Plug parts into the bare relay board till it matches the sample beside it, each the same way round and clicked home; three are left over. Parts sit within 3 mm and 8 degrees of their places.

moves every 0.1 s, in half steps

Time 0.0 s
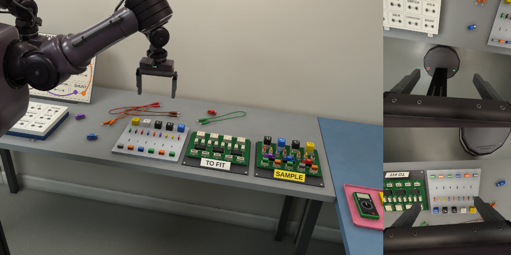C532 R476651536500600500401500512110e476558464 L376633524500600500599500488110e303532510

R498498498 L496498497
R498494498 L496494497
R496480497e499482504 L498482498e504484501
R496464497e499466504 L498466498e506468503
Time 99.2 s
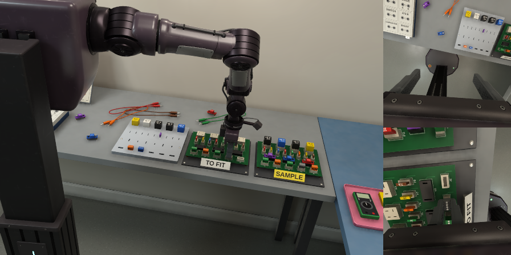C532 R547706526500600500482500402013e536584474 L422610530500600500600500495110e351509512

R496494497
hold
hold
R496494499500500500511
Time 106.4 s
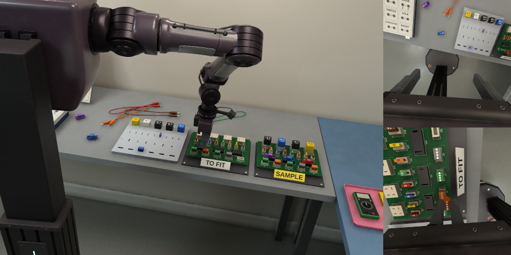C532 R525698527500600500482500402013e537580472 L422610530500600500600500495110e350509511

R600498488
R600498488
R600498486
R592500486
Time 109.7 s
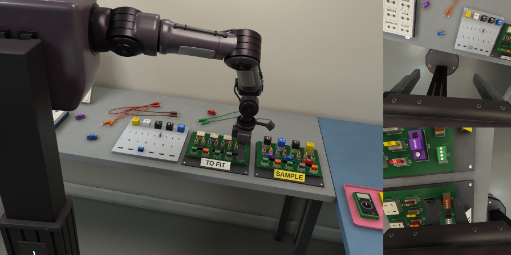C532 R557705524500600500482500402024e536583474 L422610530500600500600500495110e350509511

R472472517
R447478535
R428488550
R420494559
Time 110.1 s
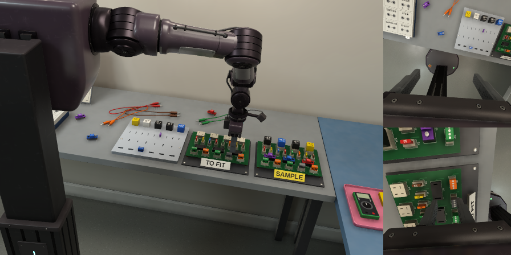C532 R548700531500600500482500402039e536583475 L422610530500600500600500495110e350509511

R418498560
R418498560
R416498558
R416498558
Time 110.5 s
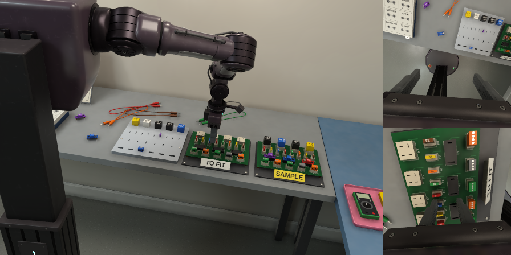C532 R530700545500600500482500402039e534589483 L422610531500600500600500495110e350509511

R418496558
R418496558
R418498558
R416498560e468528565
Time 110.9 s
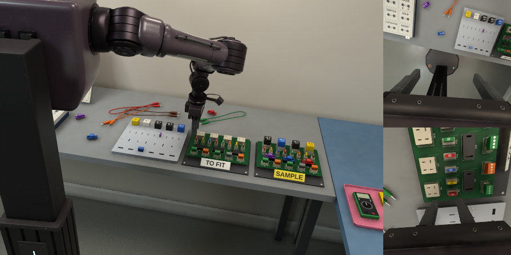C532 R512700558500600500482500402039e529597494 L422610530500600500600500495110e350509511

R416498560e463524569
R420498559500498498500
R426498552
R435500543
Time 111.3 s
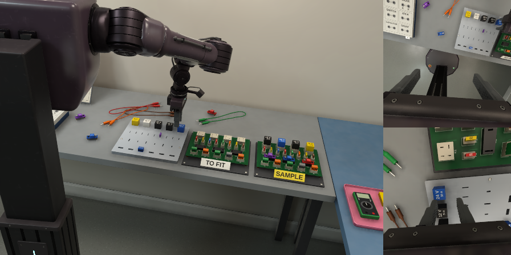C532 R494700570500600500482500402039e521602508 L422610531500600500600500495110e350509511

R454508530
R475514516
R489510504
R496502499
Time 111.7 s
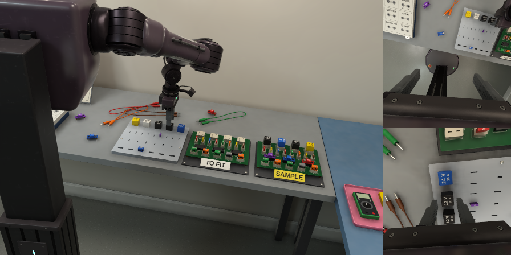C532 R488702575500600499482500402039e516605513 L422610531500600500600500495110e350509511

hold
hold
R498512498502500500500
R498526498
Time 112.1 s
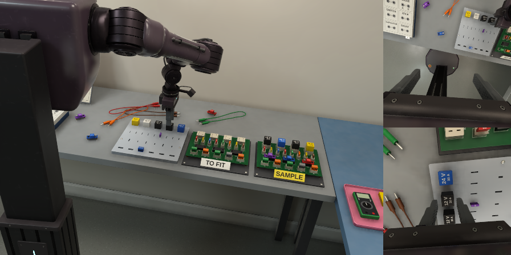C532 R488703575500600500482500402039e516605513 L422610530500600500600500495110e350509511

R499530496
R498522498
R498512498
hold
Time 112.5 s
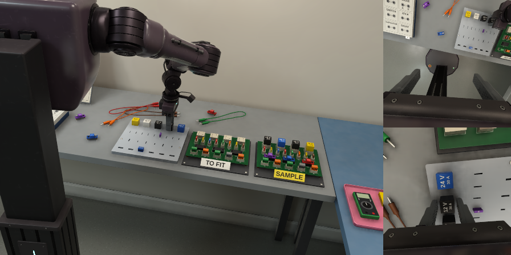C532 R488709575500600500482500402039e514607513 L422610531500600500600500495110e350509511

hold
R498496498500500500461
hold
hold
hold
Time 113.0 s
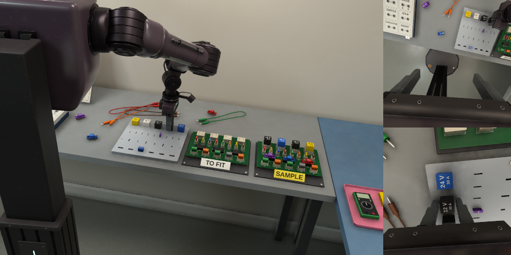C532 R488709575500600500482500402029e514607513 L422610530500600500600500495110e350509511

hold
hold
R496496497
R496484497
R500470498
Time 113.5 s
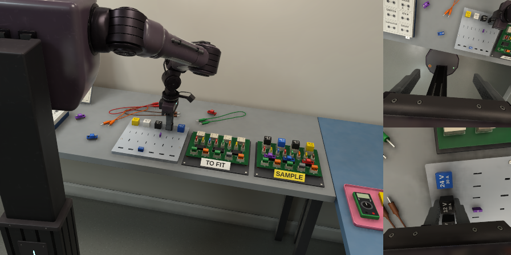C532 R487708575500600500482500402027e514607513 L422610530500600500600500495110e350509511

R511454494
R527444487
R555456477
R577478467
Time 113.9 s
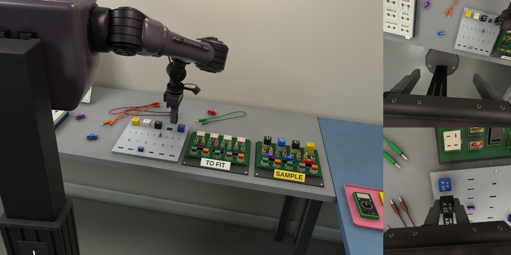C532 R494698573500600500482500402027e520602509 L421610530500600500600500495110e350509511

R586492463
R588496465
R579498469
R566502473
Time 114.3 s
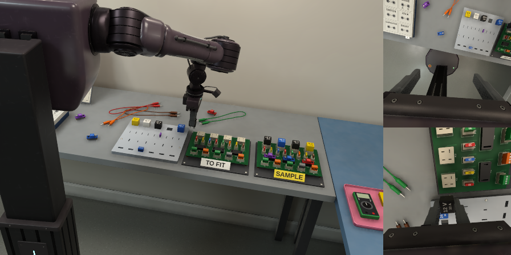C532 R514697566500600500482500402027e527598500 L422610530500600500600500495110e350509511

R544508480
R524512488
R509508494
hold
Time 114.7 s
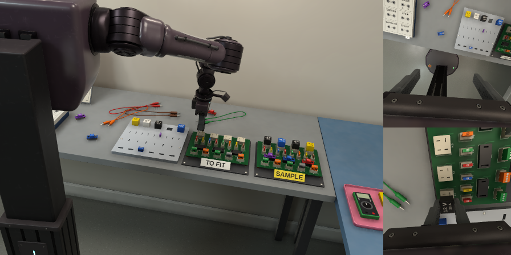C532 R520699563500600500482500402027e528597497 L422610530500600500600500495110e350509511

hold
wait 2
R498504498
R498510498
R498510498
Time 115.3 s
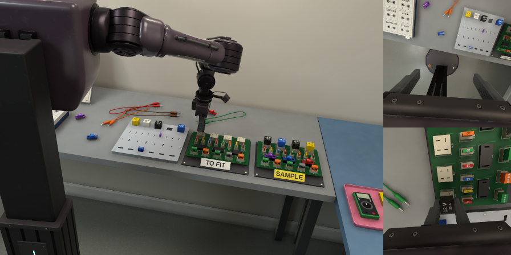C532 R521701563500600500482500402027e528598497 L422610530500600500600500495110e350509511

R498510498
R496514497
R496518497
R498522498
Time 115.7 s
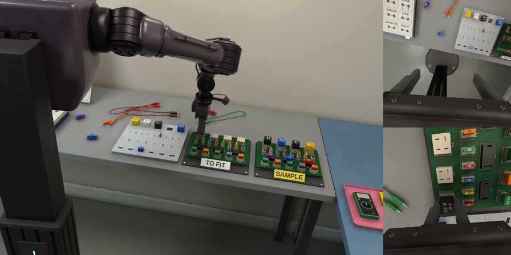C532 R521703563500600500482500402027e527599498 L421610530500600500600500495110e350509511

R498528498
R498536498
R498540498
R498536498
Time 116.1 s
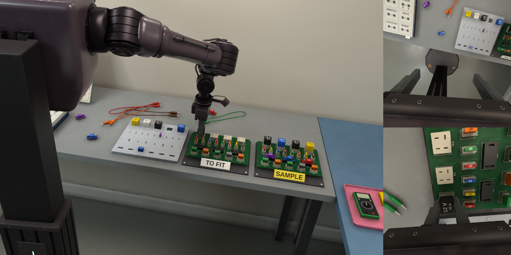C532 R521705563500600500482500402027e526600499 L421610530500600500600500495110e350509511

R498532498
R498516498
R498498498e505490497
R496494497
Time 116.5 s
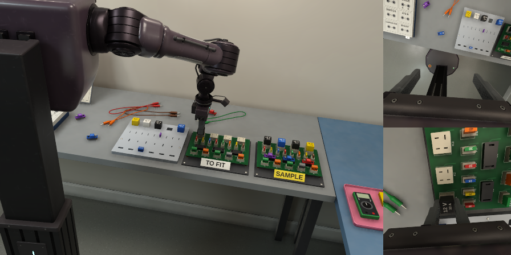C532 R521705563500600500482500402027e527599499 L422610531500600500600500495110e350509511

hold
hold
hold
R496494499500500500512
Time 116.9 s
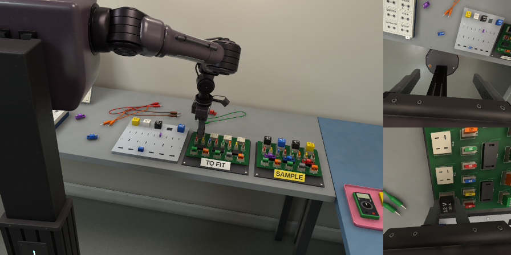C532 R521705563500600500482500402027e527599499 L422610531500600500600500495110e350509511

hold
hold
hold
hold
R499494496
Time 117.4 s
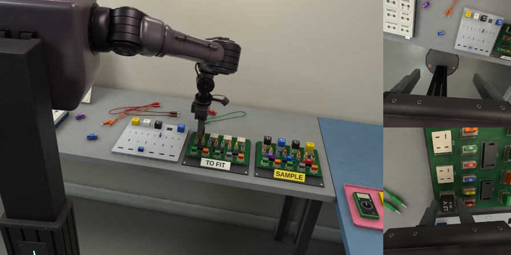C532 R520704563500600500482500402039e527598499 L421610530500600500600500495110e350509511

R501496496
R500486498
R496476499
R481468505
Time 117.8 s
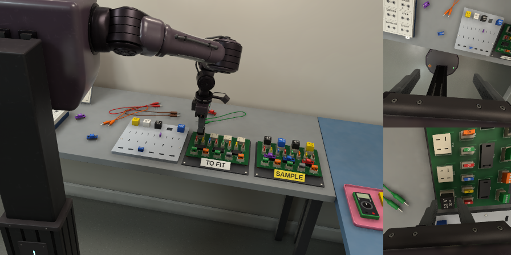C532 R520701564500600500482500402039e528597498 L422610530500600500600500495110e350509511

R461468515
R440480528
R425496533
R427506532
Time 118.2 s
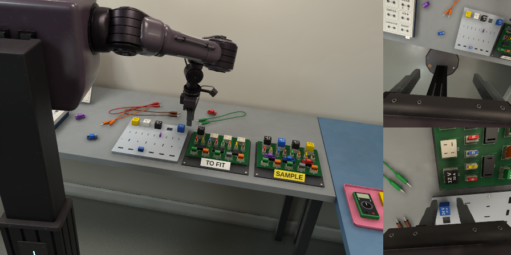C532 R507698570500600500482500402039e525599503 L421610530500600500600500495110e350509511

R440512526
R463518516
R483520505
R494512499
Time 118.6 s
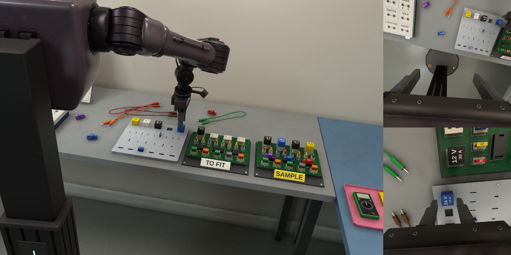C532 R500702573500600500482500402039e520602508 L422610530500600500600500495110e350509511

R498502498
hold
R496498497
R496500497
R496514497
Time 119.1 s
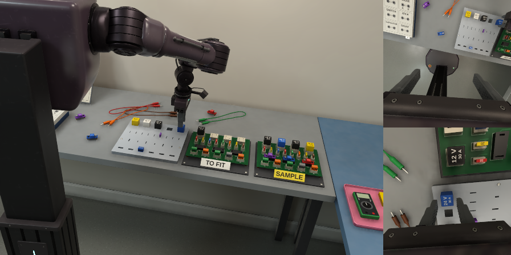C532 R500702573500600500482500402039e520603508 L422610530500600500600500495110e350509511

R496528497
R498530498
R500522498
R498510498
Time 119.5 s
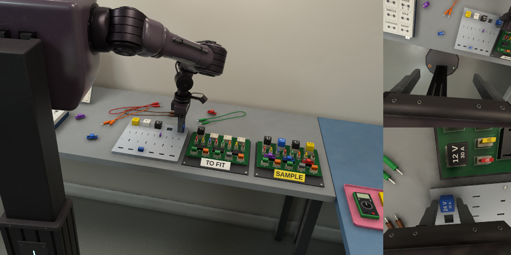C532 R500708573500600500482500402039e518605509 L422610530500600500600500495110e350509511

R496502497
hold
R498498498500500500461
hold
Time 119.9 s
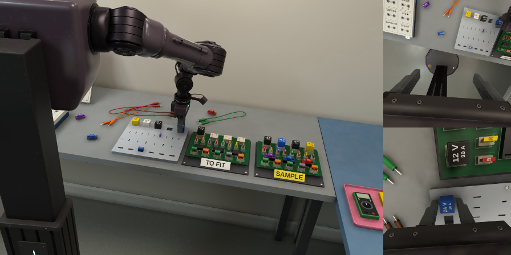C532 R500709573500600500482500402039e518605509 L422610530500600500600500495110e350509511

hold
hold
hold
hold
R496494497
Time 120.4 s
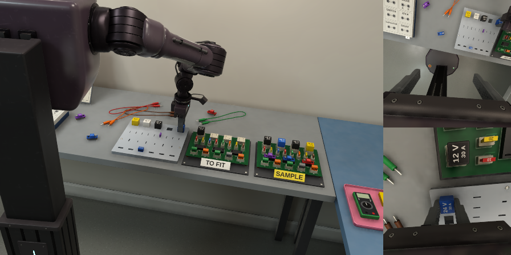C532 R500709573500600500482500402027e518605509 L422610530500600500600500495110e350509511

R496480497
R500462498
R509442494
R524428488
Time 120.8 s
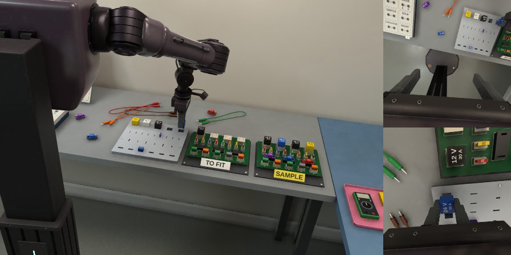C532 R501702572500600500482500402027e521602508 L422610531500600500600500495110e350509511

R555442477
R581466468
R594486462
R598496463
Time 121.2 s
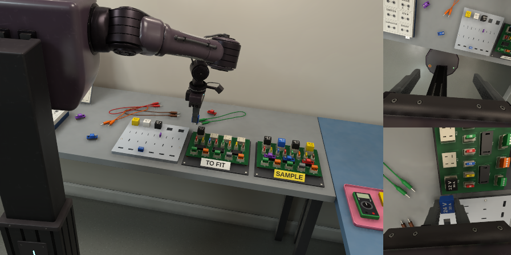C532 R517693567500600500482500402027e528596499 L422610530500600500600500495110e350509511

R590508465
R577516469
R546524480e500498498
R518528491
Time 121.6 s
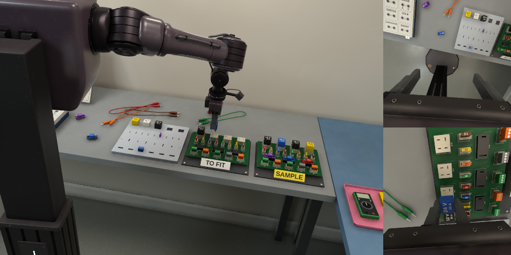C532 R534697561499600500482500402027e530594495 L422610530500600500600500495110e350509511

R503518496
hold
hold
hold
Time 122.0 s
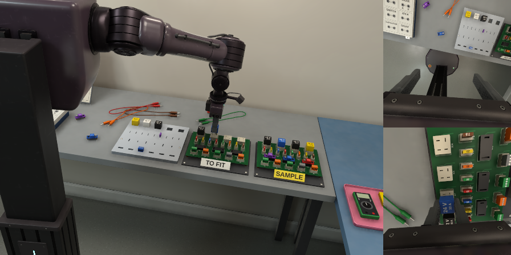C532 R534700561500600500482500402027e529595495 L422610531500600500600500495110e350509511

hold
hold
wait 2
R496502497
R496510497
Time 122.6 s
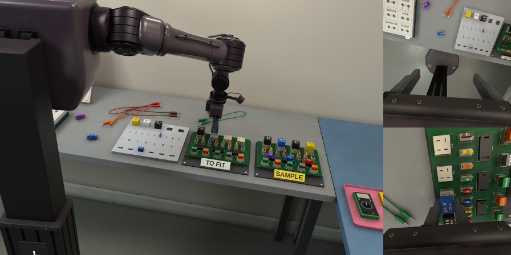C532 R534700561500600500482500402027e529595496 L422610530500600500600500495110e350509511

R498512498
R498510500
R496514497
R496518497
